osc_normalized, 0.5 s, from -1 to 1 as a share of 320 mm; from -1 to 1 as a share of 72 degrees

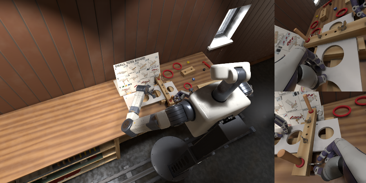R 338 -64 81, 1 74 -67, 94 -24 -26, 5, tips 15 32 124, 15 62 126, 7 44 74, -10 40 66, -21 40 59. L 481 111 80, 5 -10 -99, -49 86 -11, 13, tips 16 -33 124, 21 -61 126, 4 -61 125, -13 -62 122, -27 -64 109. Base. Camera -200 616 1362, 48 -27 -84, -40 -91 6

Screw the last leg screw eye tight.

[-0.001, -0.009, 0.004, -0.036, -0.064, 0.181, 0.91, 0.000, 0.004, 0.000, 0.002, -0.003, 0.001, 0.000, 0.000, 0.000, 0.000, 0.000, 0.000, 0.000, 0.000, 0.000, 0.000, 0.000, 0.000, 0.000, 0.000, 0.000, 0.42, 0.000, 0.000, 0.000, 0.000, 0.000, 0.000, 0.000, 0.000, 0.000, 0.000, 0.000, 0.000, 0.000, 0.000, 0.000, 0.000, 0.000, 0.000]
